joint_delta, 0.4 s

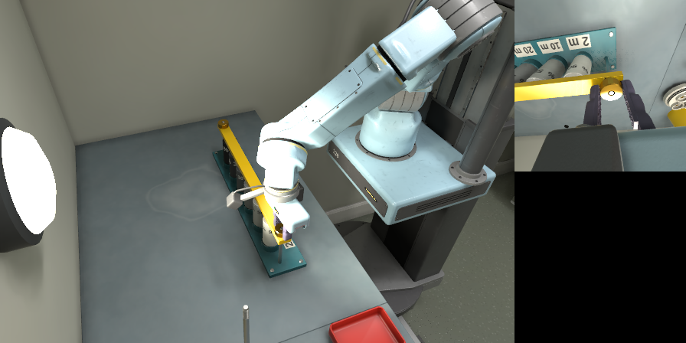R joints -62 44 -50 113 34 54 144, 475 210 129, 0 1 -100, -9 100 1, 28. Torso joints 502. Camera 710 698 736, -27 -71 -65, -94 35 0

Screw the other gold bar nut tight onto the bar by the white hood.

R504498505500498496489517
